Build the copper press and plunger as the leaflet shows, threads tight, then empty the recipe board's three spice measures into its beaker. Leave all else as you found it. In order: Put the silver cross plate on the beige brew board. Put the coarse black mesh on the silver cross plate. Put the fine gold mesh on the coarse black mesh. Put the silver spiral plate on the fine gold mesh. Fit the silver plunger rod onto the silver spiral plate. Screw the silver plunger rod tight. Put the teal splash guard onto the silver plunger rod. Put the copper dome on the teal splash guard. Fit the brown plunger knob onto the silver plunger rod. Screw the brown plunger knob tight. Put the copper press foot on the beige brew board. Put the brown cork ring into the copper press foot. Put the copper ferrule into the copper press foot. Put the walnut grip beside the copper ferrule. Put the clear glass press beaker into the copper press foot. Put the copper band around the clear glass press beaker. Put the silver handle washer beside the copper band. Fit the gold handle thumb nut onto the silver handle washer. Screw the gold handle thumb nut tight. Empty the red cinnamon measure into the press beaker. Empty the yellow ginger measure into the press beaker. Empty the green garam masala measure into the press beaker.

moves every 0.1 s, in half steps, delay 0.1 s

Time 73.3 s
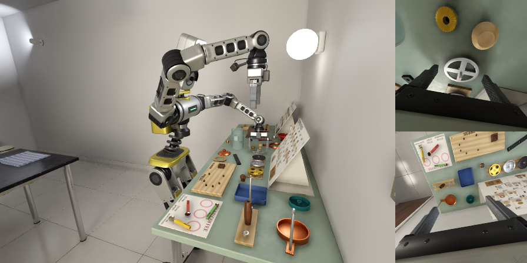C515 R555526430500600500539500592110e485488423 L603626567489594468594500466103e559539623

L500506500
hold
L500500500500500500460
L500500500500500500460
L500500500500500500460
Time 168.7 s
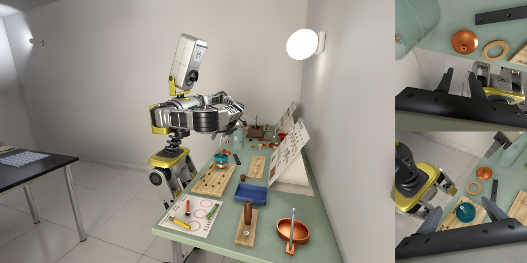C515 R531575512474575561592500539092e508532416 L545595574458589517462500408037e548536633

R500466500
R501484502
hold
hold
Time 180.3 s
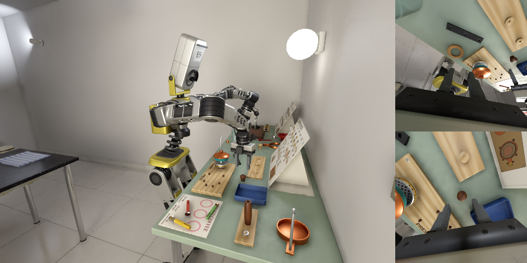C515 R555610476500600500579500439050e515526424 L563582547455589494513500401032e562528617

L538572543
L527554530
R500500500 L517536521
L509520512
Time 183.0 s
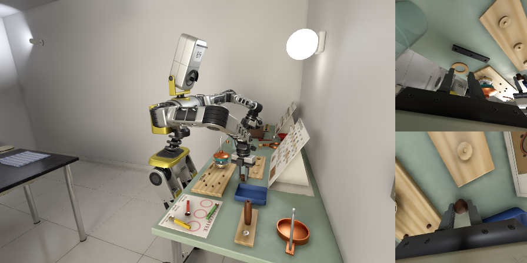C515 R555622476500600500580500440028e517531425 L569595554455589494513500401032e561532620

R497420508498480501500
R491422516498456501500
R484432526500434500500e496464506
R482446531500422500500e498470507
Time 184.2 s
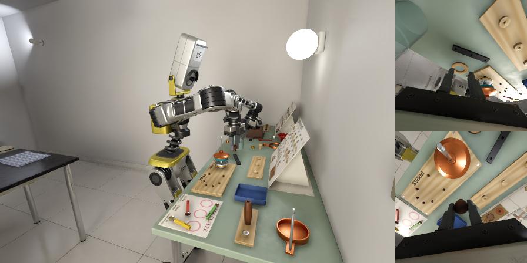C515 R547587492500600500569500572028e516517429 L569595554455589494513500401032e561532620

R483462533500418500500
R483462533500418500500
R484460530500416500500
R484460530500418500500
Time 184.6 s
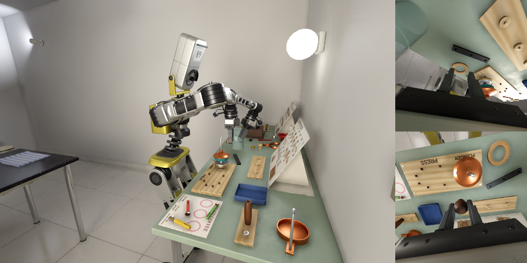C515 R543579499500600500515500599028e518514432 L569595554455589494513500401032e561532620

R483462533500418500500
R483462533498418501500e511492523
R483462533498418501500e510488524
R485468532500418500500e511494523
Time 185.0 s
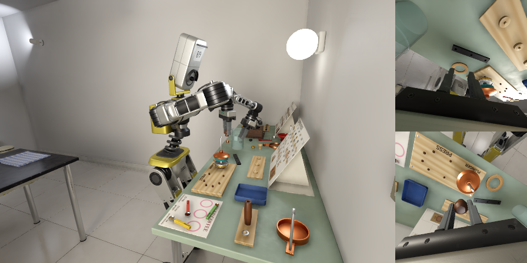C515 R539570506500600499456501590028e520513437 L569595554455589494513500401032e561532620

R484480530501424502500
R490504519500450500500
R497522508500478500500
R498524501500494500500
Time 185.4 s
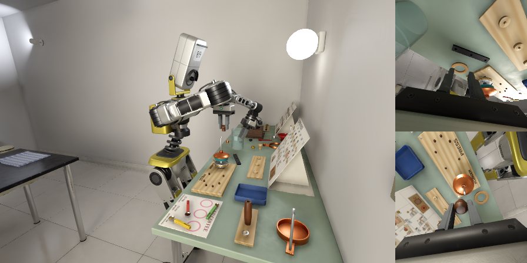C515 R536569511500600499420501560028e523514440 L569595554455589494513500401032e561532620

R500518500
hold
hold
hold
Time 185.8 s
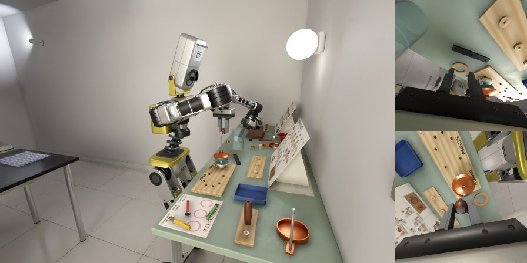C515 R536571511500600499420501560028e523516440 L569595554455589494513500401032e561532620

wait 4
R484508498500474500500
R471514498501452502500
R478510498501462502500
hold
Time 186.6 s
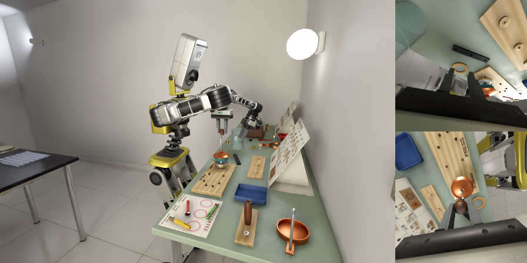C515 R533573511500600500409500542028e523518439 L569595554455589494513500401032e561532620

hold
hold
R500502500
R500506500
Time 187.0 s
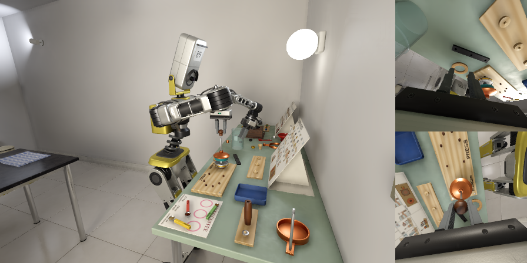C515 R532573510500600500408500540028e523518439 L569595554455589494513500401032e561532620

R501514502
R498518501
R498512501
R500504500499500498500
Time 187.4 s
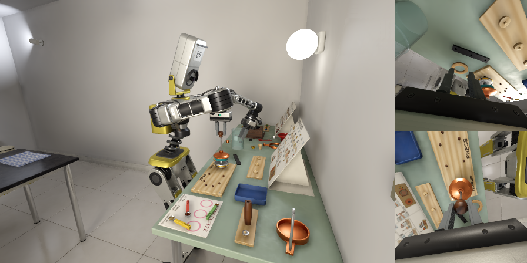C515 R532576511500600500408500540028e524520439 L569595554455589494513500401032e561532620

hold
hold
R502502499500548500500e496486500
R502502499500596500500
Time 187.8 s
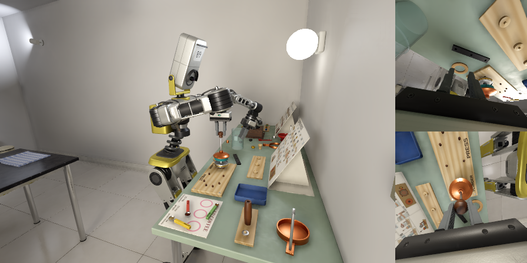C515 R532576511500600500414500551028e523518439 L569595554455589494513500401032e561532620

R500502500500618500500
R500502500500620500500e491470504
R500502500500618500500
R500502500500618500500
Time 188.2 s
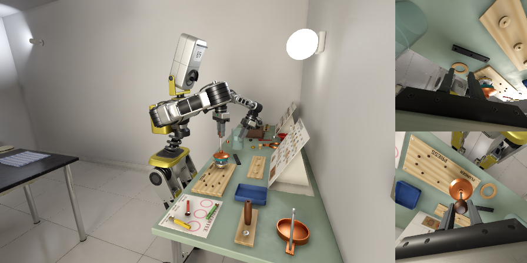C515 R532576511500600500494500600028e522512440 L569595554455589494513500401032e561532620

R500502500500618500500
R499502498500616500500e488468507
R500502500500616500500
R500502500500618500500
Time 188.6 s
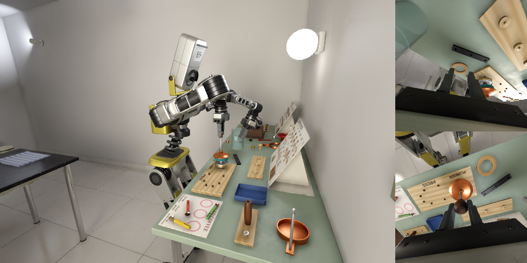C515 R532576511500600500564500577028e519506441 L569595554455589494513500401032e561532620

R500502500500618500500e485464512
R500502500500618500500
R500502500500618500500
R500502500500618500500
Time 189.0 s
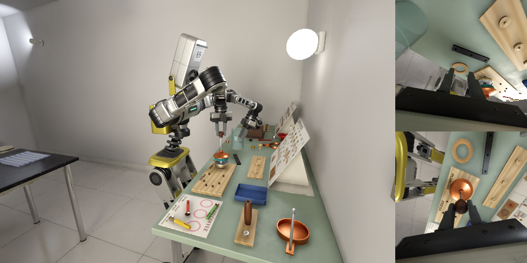C515 R532576511500600500600500500028e516499444 L569595554455589494513500401032e561532620

R500502500500616500500e480460521
R500502500500616500500
R500502500500618500500
R500502500500618500500
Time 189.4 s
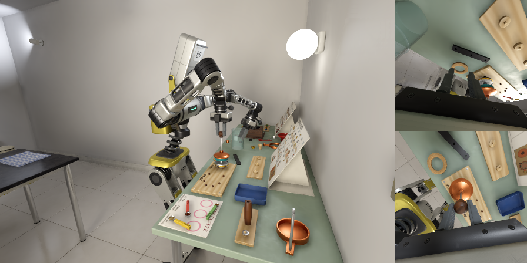C515 R532576510500600500565500424028e512491448 L569595554455589494513500401032e561532620

R500502500500616500500e473458534
R500502500500616500500
R498502501500618500500
R500502500500618500500
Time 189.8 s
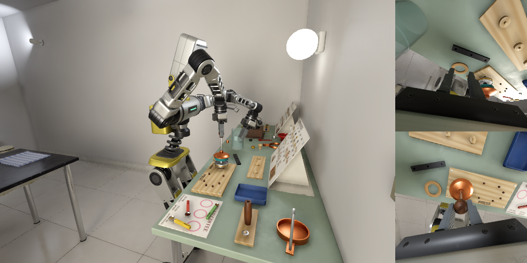C515 R532576510500600500484500401028e506482456 L569595554455589494513500401032e561532620

R500502500500618500500
R500502500500616500500
R500502500500616500500
R500500500500610500500e476480542
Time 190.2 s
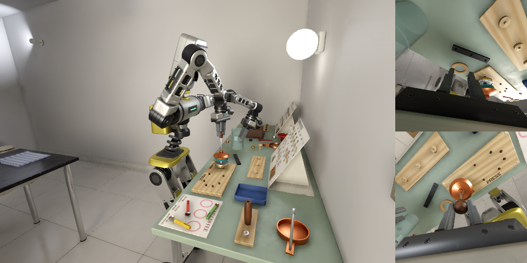C515 R532576510500600500409500458028e499475466 L569595554455589494513500401032e561532620

R500500500500570500500
hold
hold
R500500500500500500500
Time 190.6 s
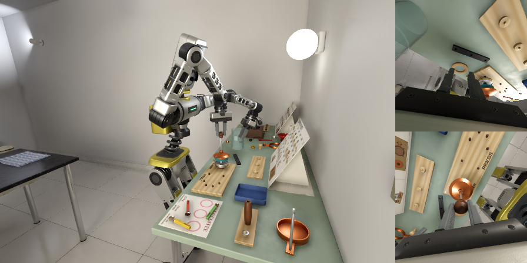C515 R532576510500600500403500477028e497474469 L569595554455589494513500401032e561532620

R501500502500500500511
hold
hold
hold
R500500500500492500500
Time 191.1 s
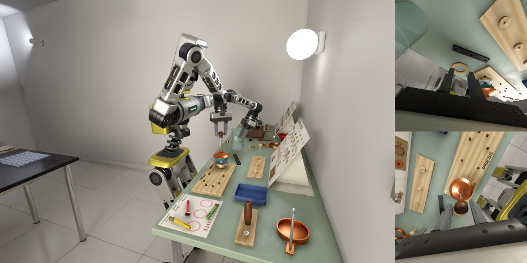C515 R532576511500600500403500477039e497474469 L569595554455589494513500401032e561532620

R499502498500452500500
R499500498500410500500
R500500500500390500500
R500500500500388500500
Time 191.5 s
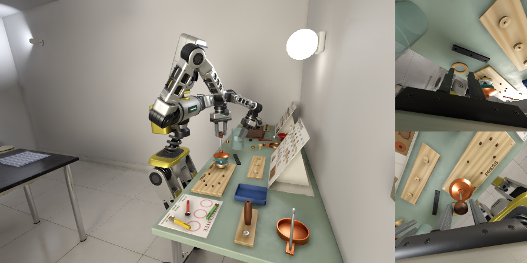C515 R532576510500600500422500438039e502478462 L569595554455589494513500401032e561532620

R500500500500386500500
R500500500500386500500
R502500499500386500500
R502500499500386500500
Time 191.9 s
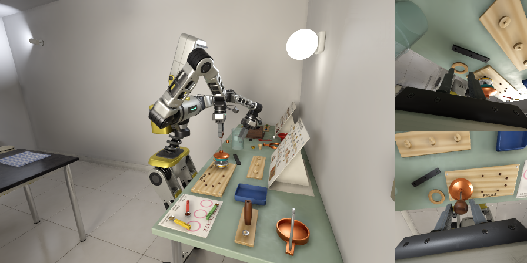C515 R532576510500600500495500400039e509486452 L569595554455589494513500401032e561532620

R500500500500386500500
R501502502500386500500
R500502500500386500500
R500500500500386500500e518534480
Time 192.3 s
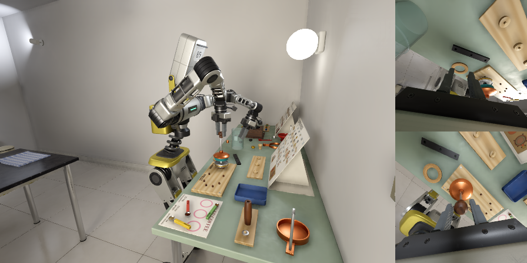C515 R533576511500600500571500430039e514495446 L569595554455589494513500401032e561532620

R498500501500386500500
R498500501500386500500
R500500500500386500500
R500500500500386500500e513532490
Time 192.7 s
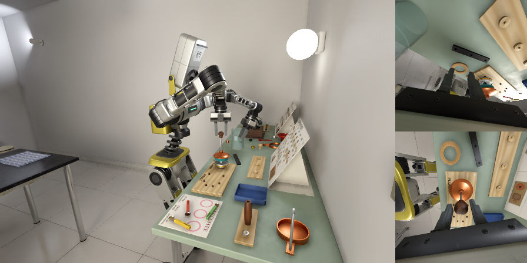C515 R532576511500600500600500507039e518503442 L569595554455589494513500401032e561532620

R500500500500386500500
R500500500500386500500
R500500500500386500500e510528494
R500502500500386500500
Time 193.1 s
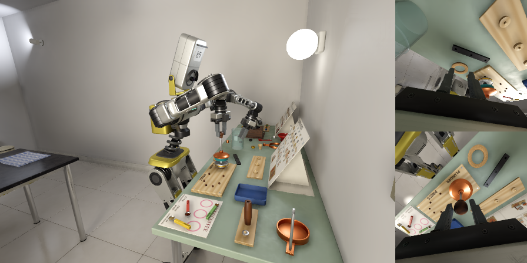C515 R532576511500600500561500579039e520509440 L569595554455589494513500401032e561532620

R500502500498386501500
R500500500498384501500
R500500500500384500500e507522497
R500500500500394500500
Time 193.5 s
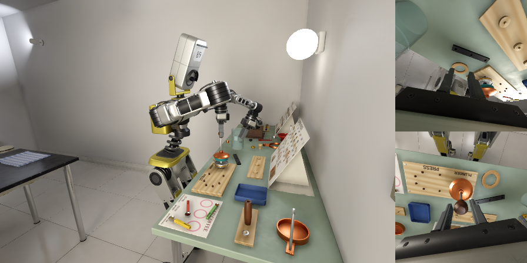C515 R532576511500600500481500598039e523515439 L569595554455589494513500401032e561532620

R500500500500434500500
R501500502500474500461
R500500500
hold
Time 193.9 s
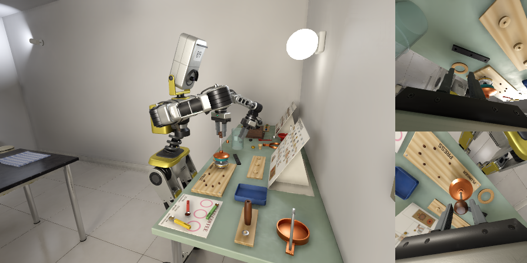C515 R532576511500600500443500582029e523517439 L569595554455589494513500401032e561532620

hold
R500500500500510500500
R500500500500550500500
R500500500500592500500
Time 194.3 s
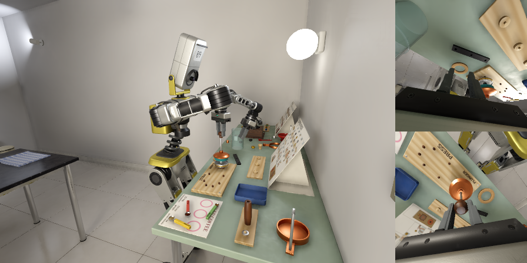C515 R532576511500600500456500590028e523516439 L569595554455589494513500401032e561532620

R500500500500614500500e491472506
R500500500500618500500
R500500500500618500500
R500500500500618500500e490468506
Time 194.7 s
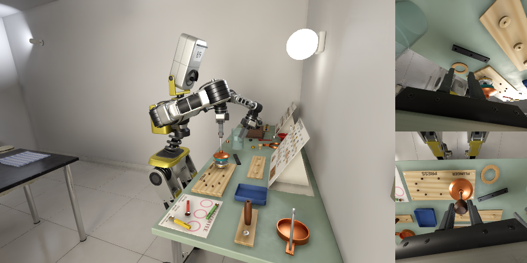C515 R532576511500600500539500592028e521511440 L569595554455589494513500401032e561532620

R500500500500618500500
R500500500500618500500
R500500500500618500500e485464510
R500500500502618499500
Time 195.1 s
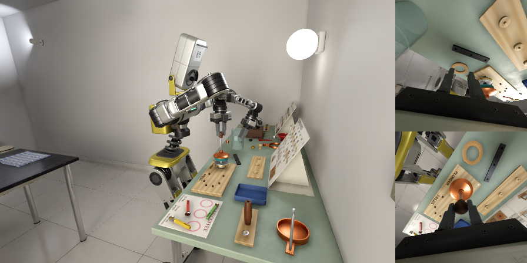C515 R532576510500600500598500519028e518504442 L569595554455589494513500401032e561532620

R500500500500618500500
R500500500500618500500e482462516
R500500500500620500500
R500500500500620500500
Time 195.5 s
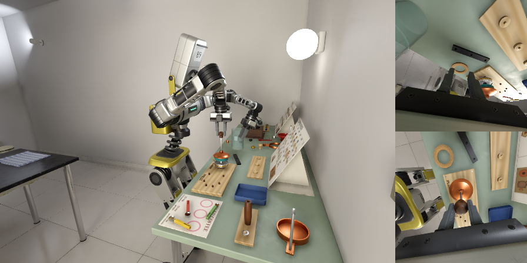C515 R532576510500600500584500445028e515496445 L569595554455589494513500401032e561532620

R500500500500618500500
R500500500500618500500e475456529
R500500500500618500500
R500500500499618498500
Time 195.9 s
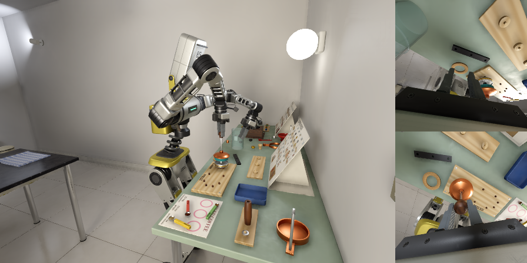C515 R532576510500600500511500401028e510487451 L569595554455589494513500401032e561532620

R500500500499618498500
R500500500500618500500
R500500500500618500500
R500500500500618500500
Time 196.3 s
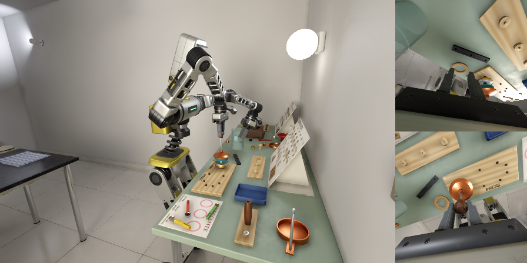C515 R532576510500600500431500428028e504479459 L569595554455589494513500401032e561532620

R500500500500618500500
R500500500500618500500
R500500500500618500500
R500500500500610500500
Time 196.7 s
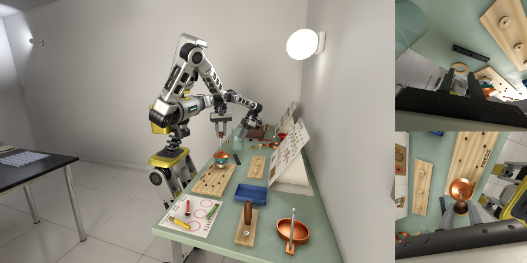C515 R532576510500600500400500507028e496473470 L569595554455589494513500401032e561532620

R500500500500568500500
R500500500500524500500
hold
hold
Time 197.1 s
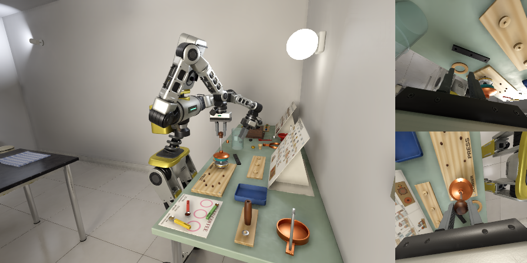C515 R532576510500600500407500537028e494472475 L569595554455589494513500401032e561532620

R500500500500500500511
hold
hold
hold
R500500500500492500500
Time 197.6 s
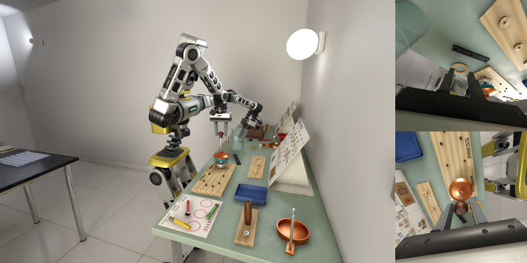C515 R532576510500600500407500537039e494472475 L569595554455589494513500401032e561532620

R500500500500452500500
R500500500500410500500
R500500500500388500500
R500500500500384500500
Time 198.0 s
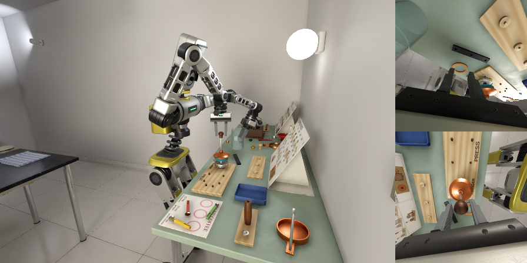C515 R532576510500600500400500493039e498474467 L569595554455589494513500401032e561532620

R500500500500384500500
R500500500500386500500
R500500500500386500500
R500500500500386500500
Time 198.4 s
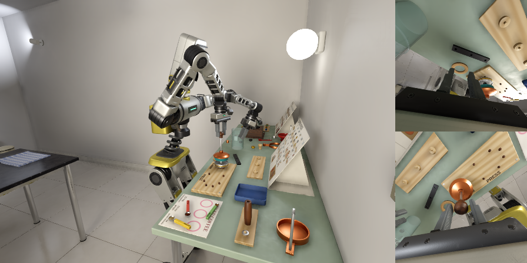C515 R532576510500600500440500420039e505481457 L569595554455589494513500401032e561532620

R500500500500386500500
R500502500500384500500e525536466
R500502500500384500500
R500500500500384500500
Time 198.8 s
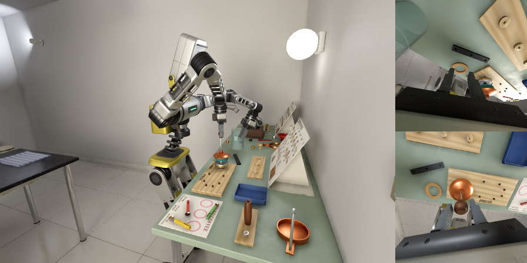C515 R532576510500600500521500402039e511489449 L569595554455589494513500401032e561532620

R502500499500386500500
R503500501500386500500e520536479
R501500502500384500500
R498500501500384500500
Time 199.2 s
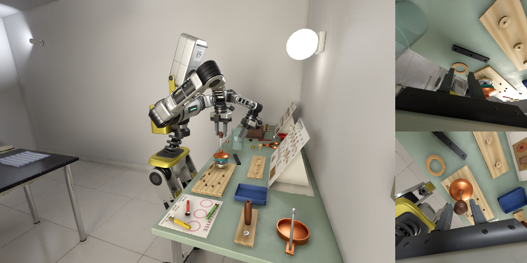C515 R533576511500600500587500451039e516498444 L569595554455589494513500401032e561532620

R499500498500386500500
R500500500500386500500e513532489
R501500502500384500500
R498500501500384500500
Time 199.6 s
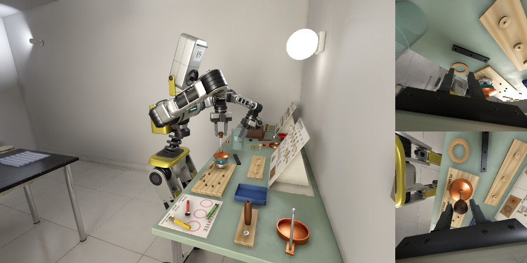C515 R532576511500600500594500534039e519506441 L569595554455589494513500401032e561532620

R500500500500384500500e512530493
R500502500498384501500
R500502500498384501500
R500500500500386500500e507524495
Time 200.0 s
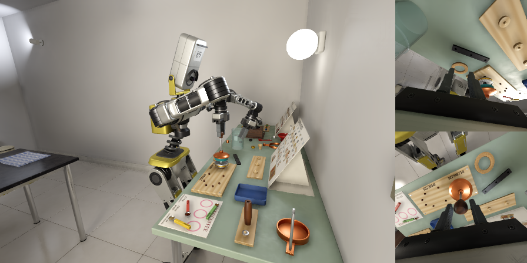C515 R532576511500600500536500593039e522512440 L569595554455589494513500401032e561532620

R500500500500386500500
R500500500500392500500
R500500500500430500500
R500500500500474500461
